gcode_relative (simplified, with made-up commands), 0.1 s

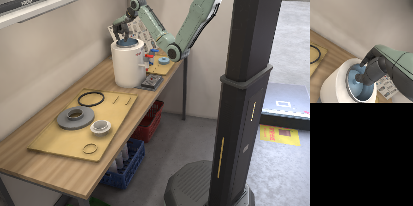R 685 62 1114, 10 -7 -99, 97 25 8, 16, tips 19 31 148, 20 81 150, 8 52 88, -13 48 79. Base. Camera -609 1018 1683, 61 -57 -55, -70 -71 -4

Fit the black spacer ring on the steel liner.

G91 G1 X0.1 Y-0.3 Z-0.4 A0.2 B0.2 C-0.1 S16.2
